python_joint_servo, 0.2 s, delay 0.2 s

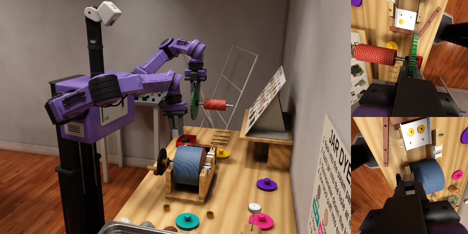R joints 116 16 80 103 -43 -102 18, 431 16 221, 14 -5 -99, 98 13 13, 26. L joints 156 54 48 114 -17 -111 3, 416 244 320, 0 0 -100, -98 -18 0, 12. Torso joints 783. Base. Camera 960 -1078 695, -42 85 -32, 90 44 0
right.servo_j([2.017, 0.288, 1.396, 1.789, -0.749, -1.788, 0.315])
right.gripper.move(0.026)
left.servo_j([2.714, 0.943, 0.831, 1.983, -0.301, -1.946, 0.048])
left.gripper.move(0.012)
torso.move(0.783)
base.move(0.000, 0.000, 0.000)

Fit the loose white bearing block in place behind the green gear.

right.servo_j([1.871, 0.193, 1.343, 1.770, -0.961, -1.663, 0.291])
right.gripper.move(0.000)
left.servo_j([2.719, 0.948, 0.832, 1.992, -0.310, -1.941, 0.051])
left.gripper.move(0.000)
torso.move(0.785)
